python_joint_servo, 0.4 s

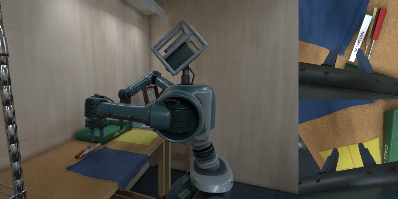R joints 123 42 -122 119 -73 71 -12, 390 -169 106, 1 0 -100, 98 -18 1, 50. L joints 94 0 -98 63 -82 85 -29, 516 -46 72, 0 0 -100, 100 -3 0, 44. Torso joints 349. Base. Camera 2 825 434, 23 -96 -14, -97 -23 -2
right.servo_j([2.138, 0.736, -2.133, 2.074, -1.279, 1.245, -0.217])
right.gripper.move(0.050)
left.servo_j([1.649, 0.001, -1.714, 1.099, -1.435, 1.482, -0.510])
left.gripper.move(0.044)
torso.move(0.349)
base.move(0.000, 0.000, 0.000)

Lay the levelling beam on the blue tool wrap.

right.servo_j([2.141, 0.738, -2.132, 2.079, -1.280, 1.245, -0.214])
left.servo_j([1.650, 0.003, -1.714, 1.107, -1.435, 1.482, -0.505])
base.move(0.036, -0.008, 0.002)
